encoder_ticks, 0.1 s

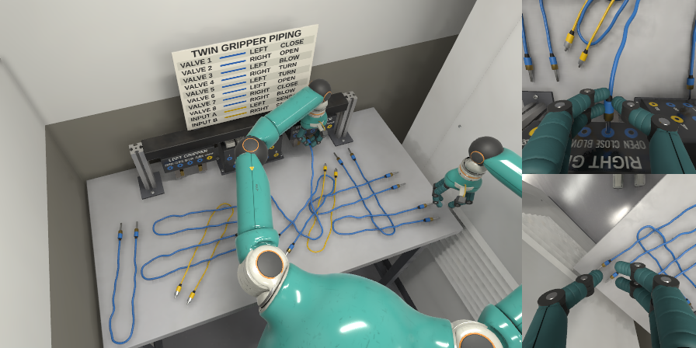R joints 134 69 -92 99 114 -91 -33, 498 -187 208, 0 -3 -100, 1 100 -3, 15, tips 0 -17 146, 12 15 146, -12 15 146. L joints 111 56 -72 59 95 -97 -23, 639 261 131, -1 -1 -100, -63 78 0, 4, tips 0 12 144, 12 -7 146, -12 -12 146. Torso joints 406. Base. Camera -222 146 1128, 55 19 -82, 35 -94 2
3577,2836,999,3175,3345,1015,1671,15,0,-17,146,12,15,146,-12,15,146,3306,2688,1233,2724,3129,947,1787,4,0,12,144,12,-7,146,-12,-12,146,406,0,0,2048

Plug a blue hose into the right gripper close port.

3577,2835,998,3173,3345,1015,1671,15,0,-17,146,12,15,146,-12,15,146,3308,2675,1232,2687,3124,945,1762,0,0,-5,136,12,6,139,-12,4,139,406,0,0,2048
